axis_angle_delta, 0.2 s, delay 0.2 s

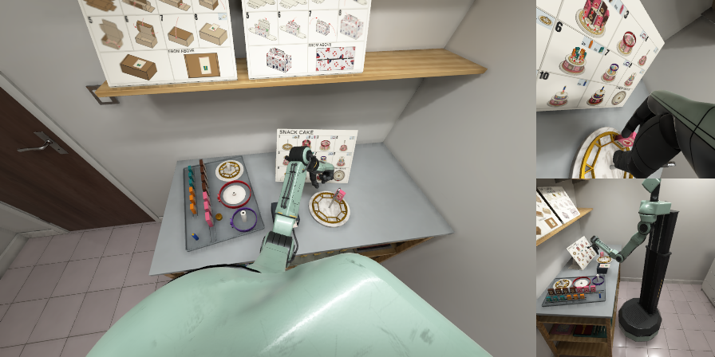R 293 -591 942, -30 1 -95, -10 -100 2, 13, tips 19 34 148, 20 79 150, 8 52 90, -14 48 79. Base. Head -43 52. Camera 85 -52 1641, 45 -42 -79, -68 -73 0

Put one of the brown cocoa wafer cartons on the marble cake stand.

position: 7.7 6.4 -0.3; rotation: -0.05 -0.80 -0.59 7.8; gripper: 1.3; thumb: 0.0 0.1 0.0; index: 0.0 -0.1 0.0; middle: 0.0 0.0 0.0; ring: 0.0 0.1 0.0
base: 0.0 0.0 0.0
